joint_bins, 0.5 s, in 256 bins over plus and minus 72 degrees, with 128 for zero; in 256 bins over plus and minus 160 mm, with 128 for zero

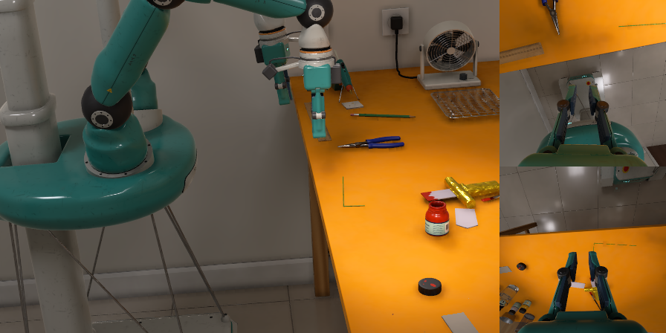R joints 8 24 86 -27 70 5, 501 -354 188, -1 -9 -100, 5 99 -10, 20. L joints -38 36 98 -23 54 39, 451 -49 161, 13 -5 -99, -22 -98 2, 21. Torso joints 463. Camera 368 -1913 766, -1 92 -38, 100 -2 -7

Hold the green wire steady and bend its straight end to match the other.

131 152 123 114 112 144 42 132 139 147 100 90 139 42 128
